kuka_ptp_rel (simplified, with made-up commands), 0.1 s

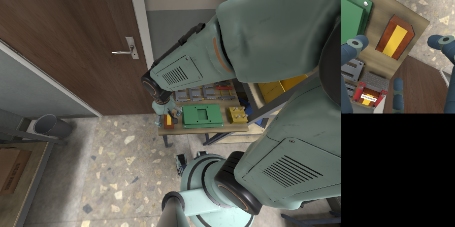R joints -37 4 129 -11 44 -37, 264 192 980, -1 -7 -100, 13 99 -7, 96, tips 0 -56 146, 48 28 146, -48 28 146. Torso joints 265. Base. Camera 33 202 1492, 42 -6 -91, -13 -99 0

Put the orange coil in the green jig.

PTP_REL {A1 0.08, A2 0.67, A3 0.20, A4 -0.17, A5 -0.84, A6 0.16}
GRIP(96.6)
